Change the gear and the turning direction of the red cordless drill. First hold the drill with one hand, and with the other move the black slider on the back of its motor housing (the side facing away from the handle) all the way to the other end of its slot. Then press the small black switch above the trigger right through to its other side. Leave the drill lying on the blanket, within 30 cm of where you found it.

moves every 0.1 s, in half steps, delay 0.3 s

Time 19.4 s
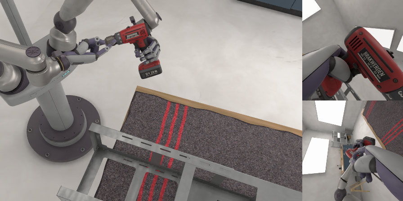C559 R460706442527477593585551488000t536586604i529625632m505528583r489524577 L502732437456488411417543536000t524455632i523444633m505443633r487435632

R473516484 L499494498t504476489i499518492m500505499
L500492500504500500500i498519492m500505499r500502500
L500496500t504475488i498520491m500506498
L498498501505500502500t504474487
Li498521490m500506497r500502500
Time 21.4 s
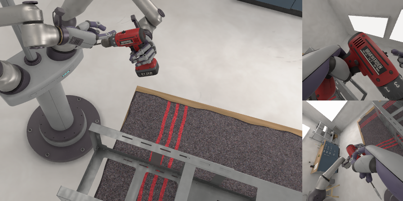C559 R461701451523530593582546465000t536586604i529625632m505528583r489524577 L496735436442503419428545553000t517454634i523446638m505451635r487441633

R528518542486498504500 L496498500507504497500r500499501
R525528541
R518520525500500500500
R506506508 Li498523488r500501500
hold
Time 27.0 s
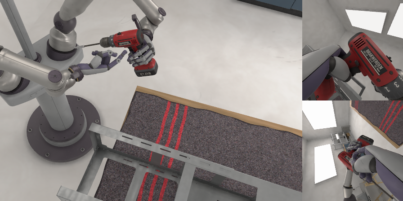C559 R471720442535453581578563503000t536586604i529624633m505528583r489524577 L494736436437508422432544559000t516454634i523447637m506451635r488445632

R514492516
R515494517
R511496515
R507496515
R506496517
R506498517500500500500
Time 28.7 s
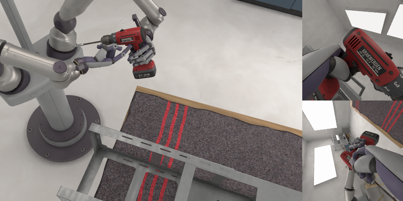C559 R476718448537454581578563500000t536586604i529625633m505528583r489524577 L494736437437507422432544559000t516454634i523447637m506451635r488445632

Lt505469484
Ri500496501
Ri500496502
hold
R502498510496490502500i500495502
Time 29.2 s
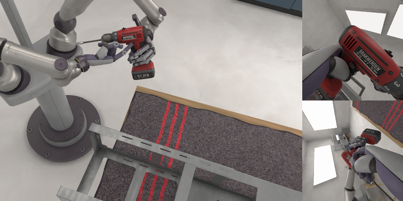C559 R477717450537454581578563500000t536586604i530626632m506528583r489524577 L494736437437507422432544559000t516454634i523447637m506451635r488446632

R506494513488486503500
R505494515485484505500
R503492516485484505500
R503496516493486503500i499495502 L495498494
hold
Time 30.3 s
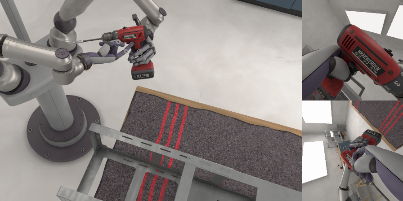C559 R478716451532468589575566497000t536586604i529625632m505528583r489524577 L494736438437507422432544559000t516454634i523446638m506451635r488446632

R496512515499498483500i499494502
R496512515499496483500i499493502
R496512515499496483500
R497512517499496483500i500495502
R497512517500496485500
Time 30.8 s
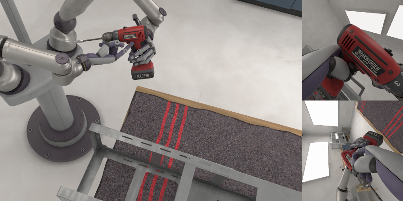C559 R477719452532467589581557492000t536586604i529624633m505528583r489524577 L494736438437506422432544559000t516454634i523446638m505451635r488446632

R497512517498496486500i500496501
R496512515498498486500
R498508514499496489500i500497501
Ri500495502
hold
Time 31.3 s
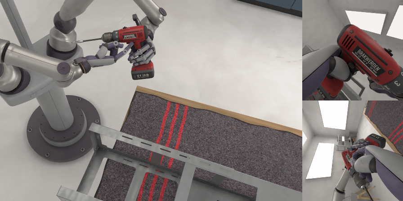C559 R476721453531466589589544487000t536586604i529623633m506528583r489524577 L494736438437506422432544559000t516454634i523446638m506451635r488446632

Ri500495502
hold
R500502515
R501502517
R501502522
R501502522
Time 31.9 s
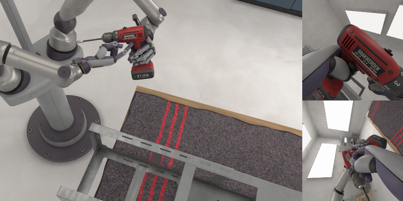C559 R476722453530465589590540485000t536586604i529623633m506528583r489524577 L494736437437507422432544559000t516454634i523446638m505451635r488446632

hold
hold
R499502516
R498502514
R497502512
R498500510
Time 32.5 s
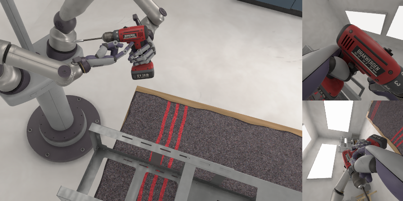C559 R476722454531465588590540484000t536586604i529624633m506528583r489524577 L495736438437506422432545558000t516454634i523446638m505451635r488446632

Ri500495503
R499500512503490501500
hold
Ri500497502
R499502512503492503500i500496502
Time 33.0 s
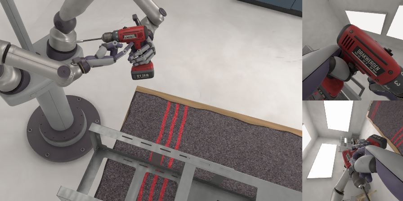C559 R476722453531465589590540484000t536586604i529625633m506528583r489524577 L494736437437506422432544559000t516454634i523446638m506451635r488446632

R493500499511490510500
R488498483517490518500i499494502
R486494474519492522500i500496502
R483492468521492521500 Lm500507496
R484492465521494521500i500497501
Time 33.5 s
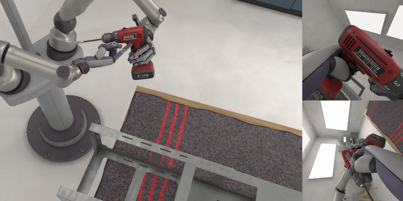C559 R475722452531462587588545488000t536586604i529624634m506528583r489524577 L494736437437507422432544559000t516454634i523446638m506451635r488446632

R485494467518496520500i500500499
R490496478510498513500i501505497
R497498493504498505500i500504498
R500500500
L500496500504500498500
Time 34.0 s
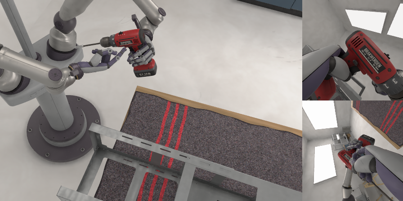C559 R471720443536454581578563501000t536586604i529621634m506528583r489524577 L494736436437508422432544559000t516454634i523446638m506451635r488447632

hold
R502498499
R512490497502494504500
R522482494502486508500
R525480493502484510500
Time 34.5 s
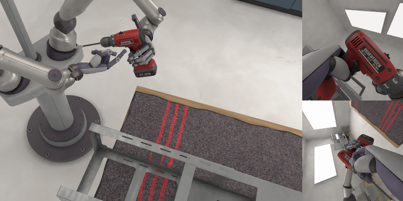C559 R471720443535453581577563503000t536586604i529624633m505528583r489524577 L494736436437508422433544559000t516454634i523446638m506451635r488447632

R523482494504484509500
R519490502503490505500
R511496510501496502500
R504496514500498500500
R504498514
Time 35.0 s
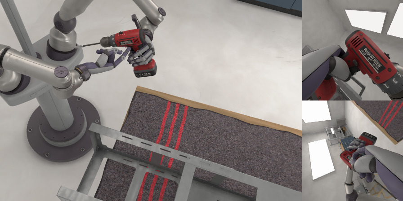C559 R476716441529454584572568513000t536586604i529624633m506528583r489524577 L494736436437508422433544559000t516454634i523446638m506451635r488447632

R502498514
R502498514
R501498513
hold
R498500505
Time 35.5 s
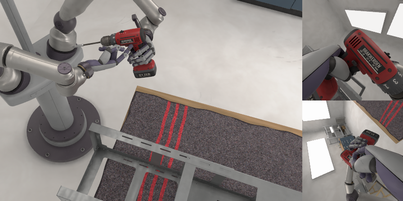C559 R478715445528454584571569513000t536586604i529624633m506528583r489524577 L494736437437508422433544559000t516454634i523446638m506451635r488447632

hold
hold
R500502509
R501502513
R503502516
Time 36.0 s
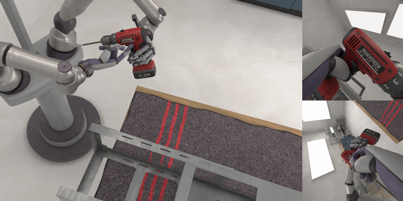C559 R478715445528455584572569513000t536586604i529625633m506528583r489524577 L494736437438508422432545559000t516454634i523446638m505451635r488447632

R501502517i500500499
R501504517i500500499
R501504517
R501504517i500498500
hold
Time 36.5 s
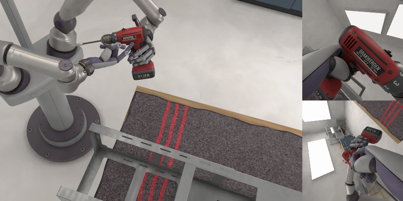C559 R479715447529455584572568512000t536586604i529624632m506528583r489524577 L494736437438507422432545558000t516454634i523446638m506451635r488446632

hold
Ri500499501
hold
R498504514
R499504518i500499501
R501506522i500498501
R502506523i500498501
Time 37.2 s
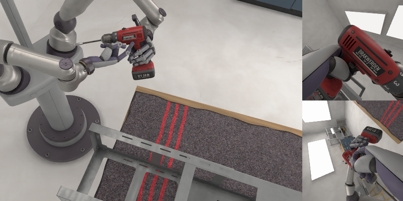C559 R479715448530455584572568511000t536586604i529623632m506528583r489524577 L494736437438507422432545558000t516454634i523446638m505451635r488446632

Ri500499501
hold
Ri500500501
Ri500502500
Ri500503499
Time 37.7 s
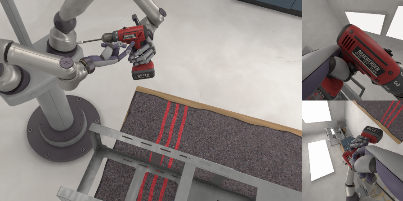C559 R480715449530456584573568510000t536586604i529622633m506528583r489524577 L494736438438506422432546558000t516454634i523446638m506451635r488446632

R500506515510490502500
R501510511514488502500i500503499
R500512509515488504500
R501510511515488504500
R502510510515488504500
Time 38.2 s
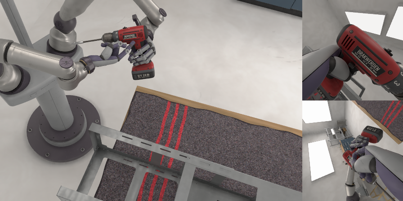C559 R480715449530455584573568510000t536586604i529623634m506528583r489524577 L495736438438506422432546558000t516454634i523446638m506451635r488446632

R502512510515488504500i501504498
R502512508517488503500i501505497
R502512508517488503500
R502512508515488504500
R500510509512488503500i501506497
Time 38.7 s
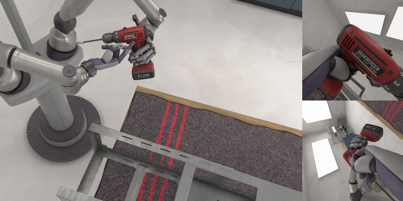C559 R480716447528446580572567519000t536586604i529621635m506528583r489524577 L495736438438506422432546558000t516454634i523446638m506451635r488446632

R500510509514490502500i501508496
R502510508515490504500i501510495
hold
Ri501509496
Ri501510496
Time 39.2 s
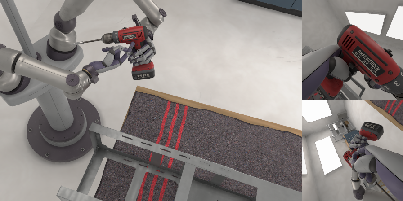C559 R480717445526438574572564528000t536586604i529619634m506528583r489524577 L494736438438506422432546558000t516454634i523446638m506451635r488446632

hold
R496508511501494502500i501511495
R485510507494500501500i501511495
R471510500484506499500i501512495
R463510495479510498500
R465506490479514497500
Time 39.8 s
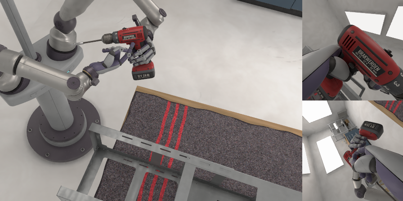C559 R480717445526437573572563529000t536586604i529620634m505528583r489524577 L494736437438506422432546558000t516454634i523446638m506451635r488446632

R466504487478516495500i500499501
R467504486480514494500i499495503 Lr500501500
R479502492488508497500i499494503
Ri499495502
R498500501498500501500
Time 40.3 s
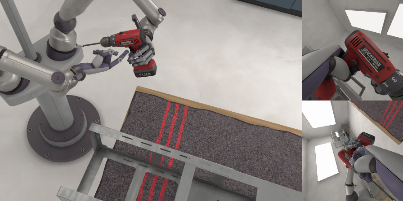C559 R471720443534450580577564507000t536586604i530630630m506528583r489524577 L494736436437508422433544559000t516453634i523446638m505451635r488447631

Lr500501500
R503500501
R513496505498498505500
R524490509496494511500
R526488512494494511500
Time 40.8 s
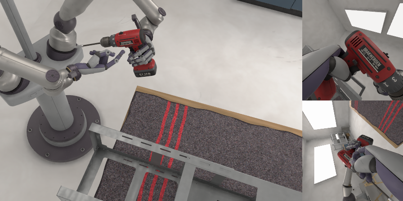C559 R469720442536454581577563502000t536586604i529624632m506528583r489524577 L494736436437508422433544559000t516453634i523446638m505451635r488448632

R524490513495496509500 Lr500501500
R518494516498498505500
R513498514
R504498509500500500500
Ri500499501
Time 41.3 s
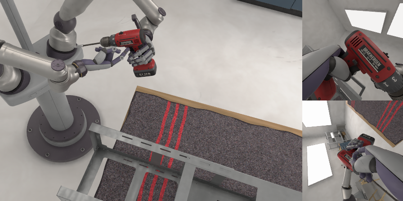C559 R475718445535460584572569503000t536586604i529624632m505528583r489524577 L494736436437508422433544559000t516453634i523446638m506451635r488448632

hold
Lr500501500
hold
R502500504
R505500506i500501500
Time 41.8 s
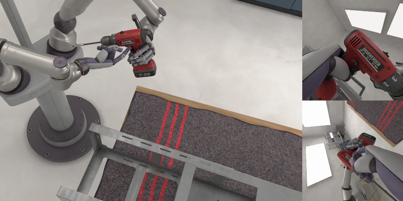C559 R476718446536460584572570502000t536586604i529624633m506528583r489524577 L494736437437508422433544559000t516453634i523446638m505451635r488449632

R507500510i500501500 Lr500501499
R507500510
R507500510i500500499
R507500510i500499500
R505498511i500501499
R506498513i500503499
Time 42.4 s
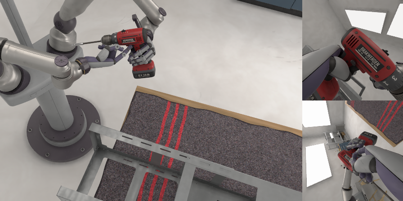C559 R478718448536460584572570502000t536586604i529623634m506528583r489524577 L494736437437508423433544559000t516453634i523446638m505451635r488450631

Ri500504498
hold
Ri500504498
hold
hold
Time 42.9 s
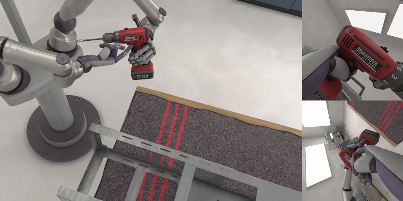C559 R479718449537461584571570502000t536586604i529622633m505528583r489524577 L494736437437508423433544559000t516453634i523446638m506451635r488450631

R503500507
R505500511
R506500513
R507500515
R507500515
R505500515
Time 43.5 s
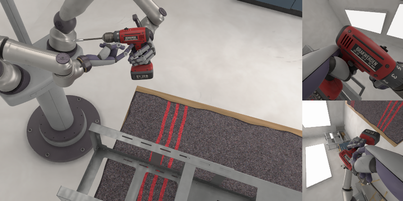C559 R479718450537461584572570501000t536586604i529623633m505528583r489524577 L494736437437507423433544559000t516453634i523446638m505451635r488450631

R504502514
hold
hold
hold
R499502503
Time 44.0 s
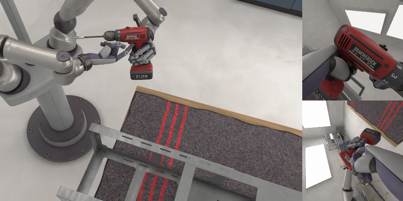C559 R479718451538461584571570500000t536586604i529623633m506528583r489524577 L495736437437507423433544559000t516453634i523446638m506451635r488450631

R494504492
R491504484
R492502482i500504499
R493500481
R496500482
Ri500503499
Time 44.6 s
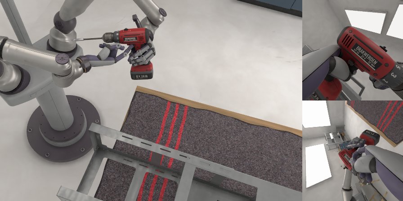C559 R478718449537461584571570501000t536586604i529624633m506528583r489524577 L494736437437507423433544559000t516453634i523446638m506451635r488450631

Ri500499500
R500500500i500499500
Ri500499500
Ri500498501
R503498503
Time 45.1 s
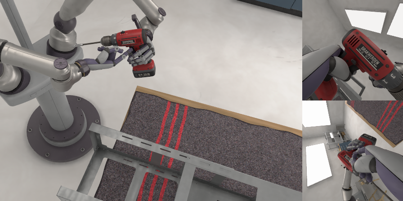C559 R477718445536460584572570503000t536586604i530628632m506528583r489524577 L494736436437508423433544559000t516453634i523446638m505451635r488450631

R505496506498500501500
R504496509494500501500
R502496510492500502500i500500499
R501496513492502502500
R502496514491502500500i500499500
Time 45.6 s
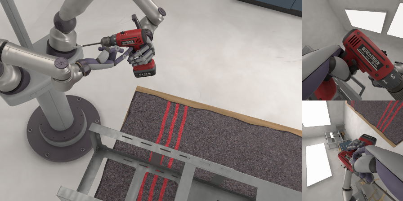C559 R478718446536460585572570502000t536586604i529625633m506528583r489524577 L494736436437508422432544559000t516453634i523446638m506451635r488450631

R503496516489500501500
R502496514490500502500i500500501
R500496515492500502500i500498501
R501496517492500502500i500498501
R502498519492498502500
